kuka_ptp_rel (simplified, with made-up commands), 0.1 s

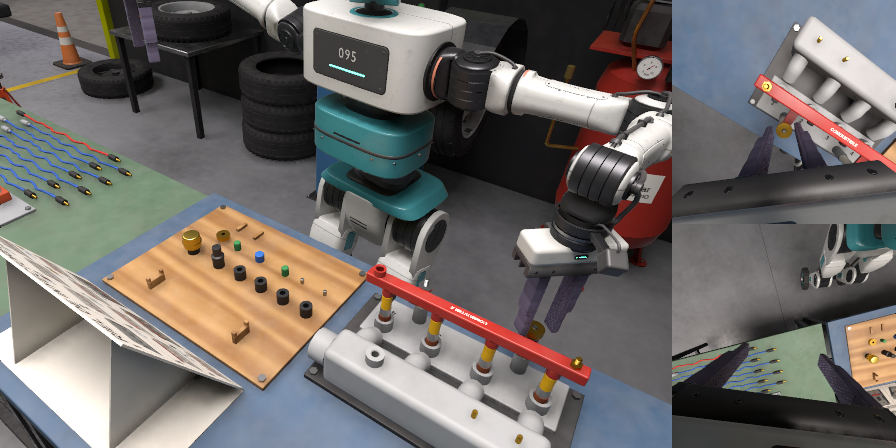R joints 163 75 -134 97 -70 115 -145, 350 -460 308, 0 0 -100, 26 97 0, 128. L joints 83 98 -77 101 92 -96 -127, 328 554 123, 0 0 -100, 76 -65 0, 38. Torso joints 389. Base. Camera 897 636 651, -61 -53 -60, -67 74 4

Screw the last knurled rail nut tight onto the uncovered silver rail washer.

L: PTP_REL {A1 0.97, A2 -0.84, A3 2.15, A4 0.99, A5 0.60, A6 -3.08, A7 4.78}
